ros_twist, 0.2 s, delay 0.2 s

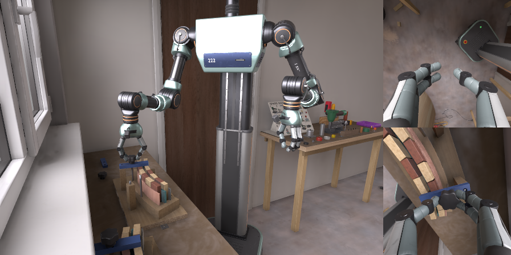R 502 -292 960, 0 -3 -100, 46 -89 3, 28, tips 0 -22 144, 12 22 146, -12 23 146. L 305 299 1017, 0 -1 -100, -75 -66 1, 23, tips 0 21 145, 12 -19 146, -12 -19 146. Base. Camera 1266 290 1320, -90 -37 -25, -38 93 -1

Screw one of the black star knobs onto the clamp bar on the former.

right_twist: {linear: {x: 0.008, y: -0.004, z: 0.000}, angular: {x: 0.00, y: 0.02, z: -1.96}}
right_gripper: {position: 0.013}
right_thumb: {thumb_x: 0.000, thumb_y: 0.000, thumb_z: 0.000}
right_index: {index_x: 0.000, index_y: 0.000, index_z: 0.000}
right_middle: {middle_x: 0.000, middle_y: 0.000, middle_z: 0.000}
left_twist: {linear: {x: 0.000, y: 0.000, z: 0.000}, angular: {x: 0.00, y: 0.00, z: 0.00}}
left_gripper: {position: 0.024}
left_thumb: {thumb_x: 0.000, thumb_y: 0.000, thumb_z: 0.000}
left_index: {index_x: 0.000, index_y: 0.000, index_z: 0.000}
left_middle: {middle_x: 0.000, middle_y: 0.000, middle_z: 0.000}
cmd_vel: {linear: {x: 0.000, y: 0.000}, angular: {z: 0.00}}
